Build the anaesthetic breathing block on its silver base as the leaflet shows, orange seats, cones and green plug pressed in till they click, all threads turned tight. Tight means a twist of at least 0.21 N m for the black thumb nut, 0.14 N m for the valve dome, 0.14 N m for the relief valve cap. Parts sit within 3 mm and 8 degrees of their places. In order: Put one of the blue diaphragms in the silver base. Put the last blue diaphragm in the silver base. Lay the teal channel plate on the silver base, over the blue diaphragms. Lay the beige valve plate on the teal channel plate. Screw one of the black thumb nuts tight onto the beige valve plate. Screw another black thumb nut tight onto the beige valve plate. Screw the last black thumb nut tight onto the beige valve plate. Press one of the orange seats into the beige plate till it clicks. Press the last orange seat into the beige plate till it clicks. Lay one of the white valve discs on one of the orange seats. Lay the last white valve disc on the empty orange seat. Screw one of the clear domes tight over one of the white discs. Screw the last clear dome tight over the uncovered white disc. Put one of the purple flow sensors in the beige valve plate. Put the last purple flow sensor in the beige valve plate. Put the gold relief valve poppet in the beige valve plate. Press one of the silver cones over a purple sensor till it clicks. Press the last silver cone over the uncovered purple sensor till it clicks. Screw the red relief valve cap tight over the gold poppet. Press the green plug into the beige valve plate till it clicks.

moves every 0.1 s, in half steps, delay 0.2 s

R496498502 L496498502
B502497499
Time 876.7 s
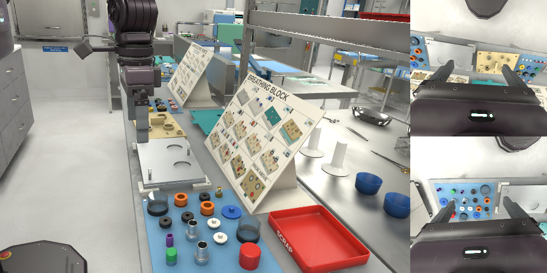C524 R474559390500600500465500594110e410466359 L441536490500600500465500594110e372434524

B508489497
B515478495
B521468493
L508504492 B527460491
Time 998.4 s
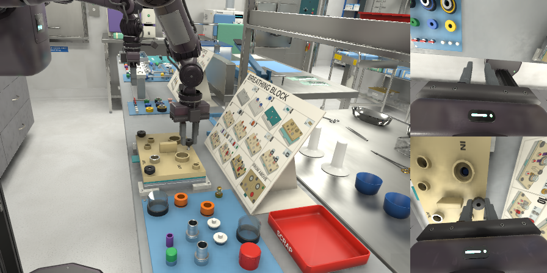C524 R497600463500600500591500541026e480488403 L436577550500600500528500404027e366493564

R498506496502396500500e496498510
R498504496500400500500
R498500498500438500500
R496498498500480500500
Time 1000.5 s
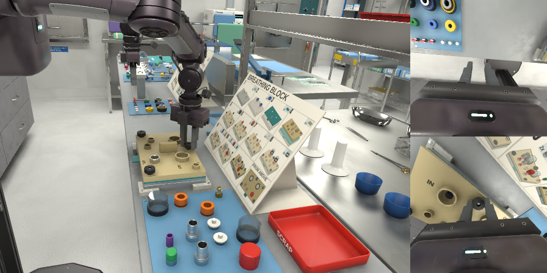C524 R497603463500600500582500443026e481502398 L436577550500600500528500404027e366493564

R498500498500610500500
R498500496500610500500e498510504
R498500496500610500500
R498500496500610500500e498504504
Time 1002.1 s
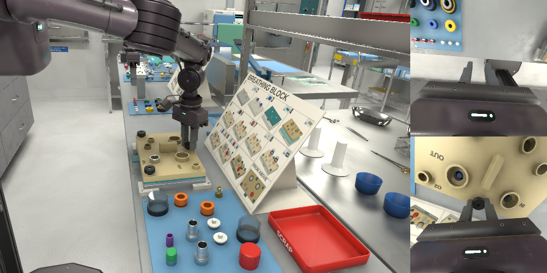C524 R497603463500600500436500577026e481510395 L436577550500600500528500404027e366493564

hold
R498498498500492500500e500492510
R498500498500452500500e503480514
R498498498500408500500
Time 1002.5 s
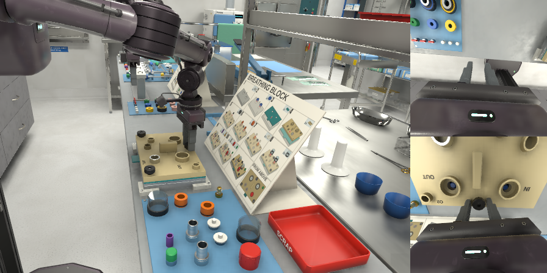C524 R497603463500600500460500592035e480512394 L436577550500600500528500404027e366493564

R498498498500388500500
R498498498500386500500
R498498498500386500500
R498498498500386500500e499468516
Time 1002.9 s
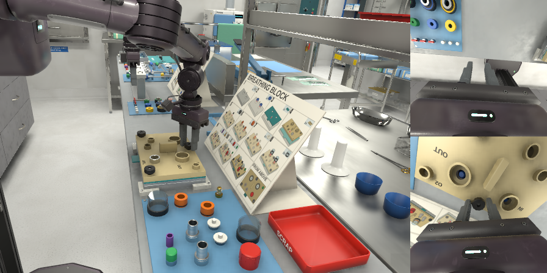C524 R497603463500600500416500554035e481507396 L436577550500600500528500404027e366493564

R500498498500388500500
R500498496500388500500
R498498496500386500500
R498498496500386500500e497468520
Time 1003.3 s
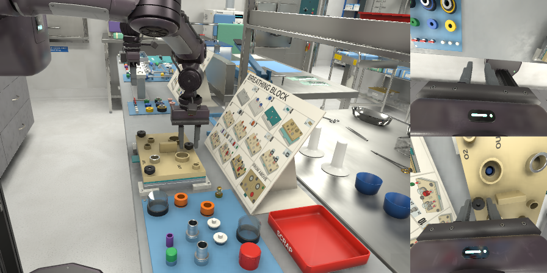C524 R497603463500600500405500470035e481500399 L436577550500600500528500404027e366493564

R498498498500386500500
R500498498502386500500
R498498498502388500500
R498498498500388500500e498494508
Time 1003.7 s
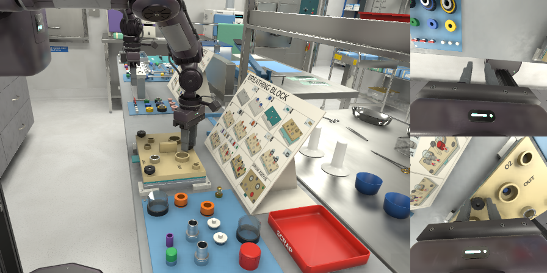C524 R497603463500600499463499407035e480493402 L436577550500600500528500404027e366493564

R500498496500388500500e500506502
R500500496500388500500e498500506
R498498498500386500500e498500506
R498498498500386500500e498504506
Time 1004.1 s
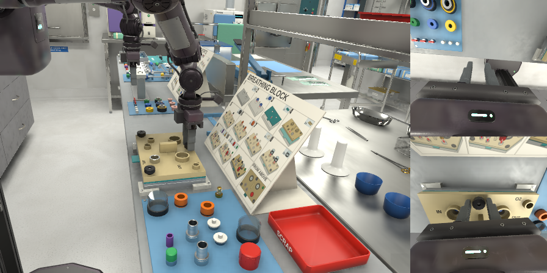C524 R497603463500600500547500412035e480490403 L436577550500600500528500404027e366493564

R498500496500386500500e500504502
R498498496500386500500e500506502
R498498498500388500500e498500506
R500498498502396500465e498496504
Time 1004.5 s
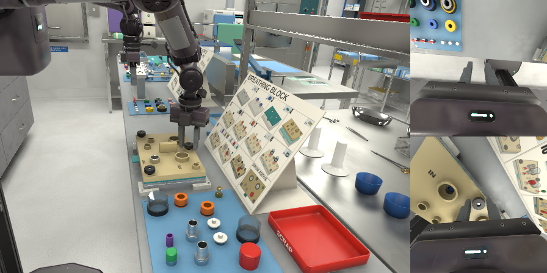C524 R497603463500600500598500480035e480490404 L436577550500600500528500404027e366493564

R500498498500434500500
R498500496500478500500
hold
hold
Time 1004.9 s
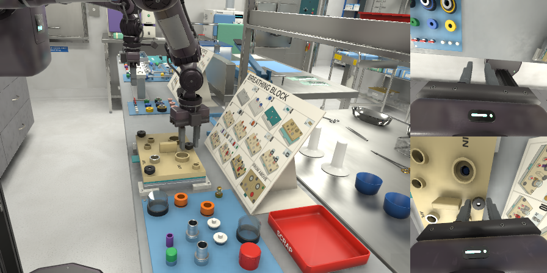C524 R497603463500600500587500549035e479489404 L436577550500600500528500404027e366494564

hold
hold
hold
R498498498500548500500
R498498498500598500500
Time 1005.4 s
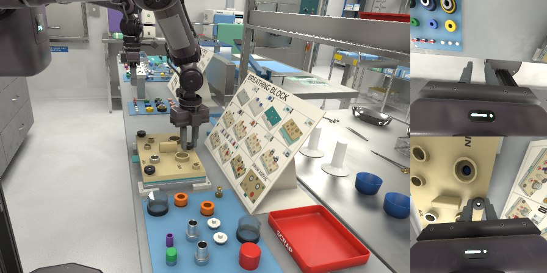C524 R497603463500600500586500550025e479489404 L436577550500600500528500404027e366493564

R498498498500612500500
R498498498500614500500
R498498498500614500500
R498498498502614500500
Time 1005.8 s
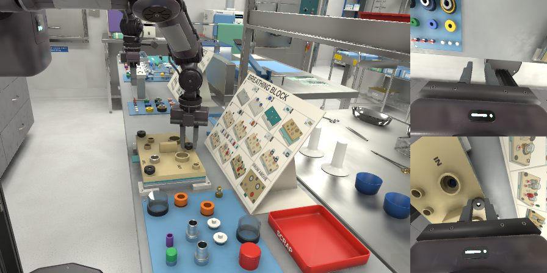C524 R497603463500600500599500483025e480494401 L436577550500600500528500404027e366494564

R498498498502614500500
R498498498500612500500
R498498498500612500500
R498498496500614500500
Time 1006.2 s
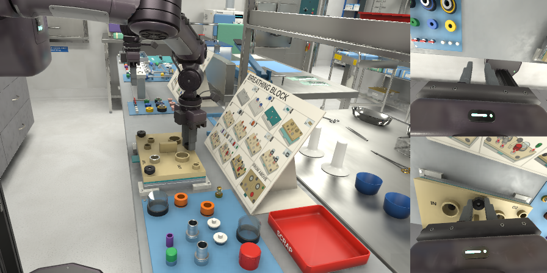C524 R497603463500600499550499413025e481502398 L436577550500600500528500404027e366494564

R498498496500614500500e496524498
R498498496500614500500e498508504
R498498496500614500500
R498498496500614500500e498504504
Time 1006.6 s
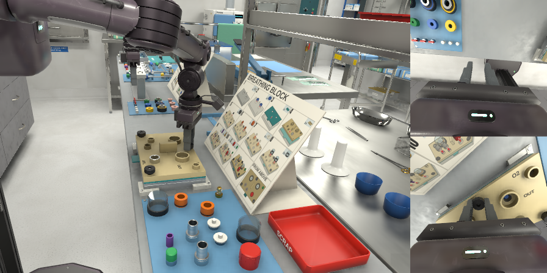C524 R497603463500600500465500406025e481509396 L436577550500600500528500404027e366493564

R498498496500614500500e498498506
R498498496500614500500e498500504
R498498496500612500500e498502504
R498498496500612500500e498504502
